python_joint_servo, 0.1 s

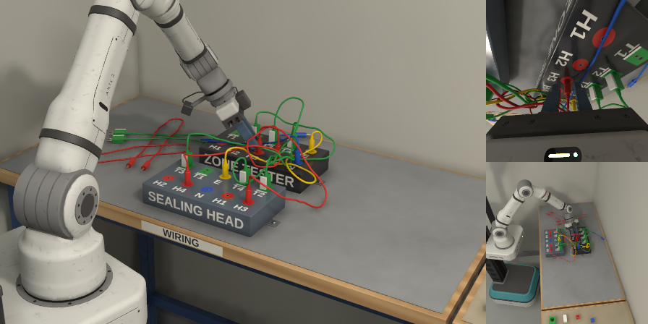R joints -22 34 101 -49 43 104, 648 111 81, 38 -40 -83, 72 70 -1, 26. Torso joints 481. Base. Camera -534 -1001 805, 65 63 -43, 70 -71 2
arm.servo_j([-0.379, 0.589, 1.768, -0.855, 0.746, 1.809])
arm.gripper.move(0.026)
torso.move(0.481)
base.move(0.000, 0.000, 0.000)

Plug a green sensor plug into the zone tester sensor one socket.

arm.servo_j([-0.402, 0.521, 1.759, -0.792, 0.811, 1.744])
